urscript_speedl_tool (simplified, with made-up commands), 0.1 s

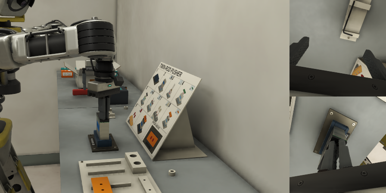R -129 320 1101, 0 100 0, -60 0 -80, 7. L -197 294 1461, 0 100 0, 97 0 26, 110. Base. Camera 436, 1 22 98, 100 -3 0

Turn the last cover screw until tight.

right: speedl(in_tool([0.000, 0.000, 0.000, 0.01, 0.00, 2.10]), a=5)
right: rq_move(255)
left: speedl(in_tool([0.000, 0.000, 0.000, 0.00, 0.00, 0.00]), a=5)
left: rq_move(1)
set_base([0.000, 0.000, 0.00])
